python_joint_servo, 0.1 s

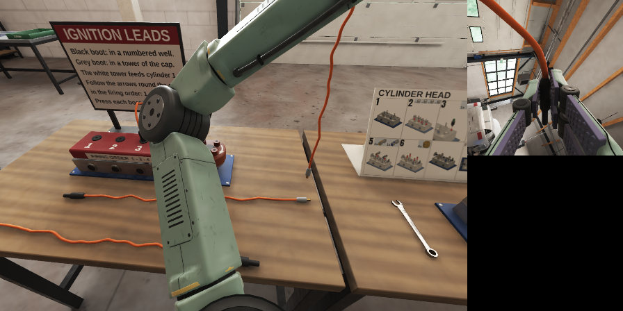R joints -30 110 43 103 -29 -49 25, 702 -261 677, 71 -51 48, -39 28 88, 11. Torso joints 562. Base. Camera 240 9 500, 76 8 -65, 11 -99 0
arm.servo_j([-0.525, 1.924, 0.748, 1.800, -0.502, -0.863, 0.431])
arm.gripper.move(0.011)
torso.move(0.562)
base.move(0.000, 0.000, 0.000)

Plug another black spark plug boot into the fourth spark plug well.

arm.servo_j([-0.534, 1.899, 0.750, 1.835, -0.485, -0.871, 0.423])
arm.gripper.move(0.000)
